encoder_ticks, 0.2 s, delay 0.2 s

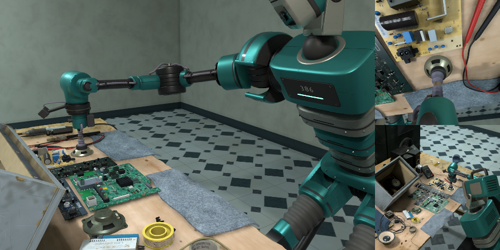R joints 102 62 -63 76 78 -93 11, 531 -476 728, 0 0 -100, 0 -100 0, 40. Torso joints 249. Camera 730 459 1040, -50 -82 -27, -85 52 -1
3213,2750,1337,2912,2933,984,2178,40,249

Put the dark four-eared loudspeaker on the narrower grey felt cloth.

3228,2752,1344,2920,2936,961,2182,40,249
